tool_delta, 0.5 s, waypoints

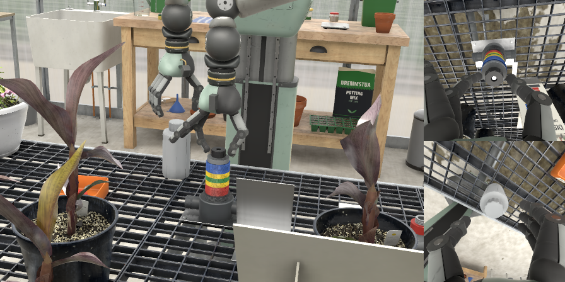R -78 393 1322, 1 100 1, -92 1 -39, 86, tips 0 -52 145, 23 51 147, 0 51 147, -23 51 147. L 31 416 1092, 1 100 0, 93 -1 -37, 42, tips 0 30 145, 23 -101 131, 0 -29 147, -23 -102 129. Base. Camera 1337, 1 34 94, 100 -4 0

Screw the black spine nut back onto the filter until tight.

R500500500500500500501t500500500i500500500m500500500r500499500 L500500500500500365501t500501500i500498498m500500500r500500500 B500500500
